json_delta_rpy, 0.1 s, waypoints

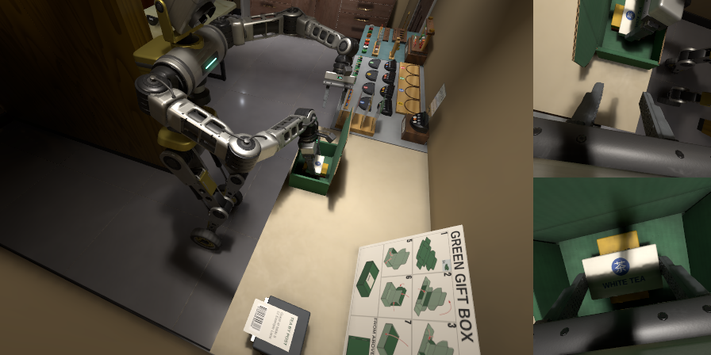R 522 -24 873, 34 0 -94, 0 -100 0, 95. L 529 166 1009, -1 -44 -90, -100 0 1, 49. Base. Camera 524 -701 1574, -18 60 -78, 95 31 2

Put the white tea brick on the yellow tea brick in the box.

{"right": {"position": {"x": -0.2, "y": -0.1, "z": -0.3}, "rotation": {"roll": -0.2, "pitch": 0.2, "yaw": -0.2}, "grip": 1.00}, "left": {"position": {"x": 0.0, "y": -0.1, "z": -0.1}, "rotation": {"roll": 0.0, "pitch": 0.0, "yaw": 0.2}}}
